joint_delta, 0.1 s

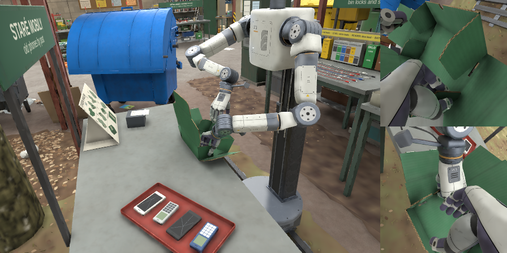R joints 66 13 -103 113 33 -74 76, 369 84 953, -11 -8 -99, 82 55 -14, 52, tips 15 14 125, 21 80 125, 4 80 125, -12 81 122, -28 83 109. L joints 13 29 -29 88 66 -65 -91, 479 151 835, 31 -4 -95, 17 99 1, 0, tips 15 -37 124, 21 -49 125, 3 -49 124, -12 -47 121, -27 -49 110. Torso joints 849. Base. Camera 865 1116 1499, -26 -85 -45, -94 32 -6

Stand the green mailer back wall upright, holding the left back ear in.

R470493466550457452563500t500499500i500501500m500500500r500500500l500500500 L503497499489502499496500t503475489i499516493m501504498r500503499l500500500 B500500500
